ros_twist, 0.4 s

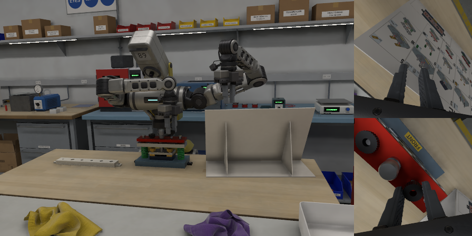R 293 135 155, 0 0 -100, -88 47 0, 29. L 334 395 296, 0 0 -100, -66 75 0, 19. Base. Camera 1564 522 467, -95 -27 -19, -26 96 -4

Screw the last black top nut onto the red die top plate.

right_twist: {linear: {x: -0.002, y: -0.002, z: -0.007}, angular: {x: 0.00, y: -0.01, z: 0.01}}
right_gripper: {position: 0.000}
left_twist: {linear: {x: 0.000, y: 0.000, z: 0.000}, angular: {x: 0.00, y: 0.00, z: 0.00}}
left_gripper: {position: 0.019}
cmd_vel: {linear: {x: 0.000, y: 0.000}, angular: {z: 0.000}}
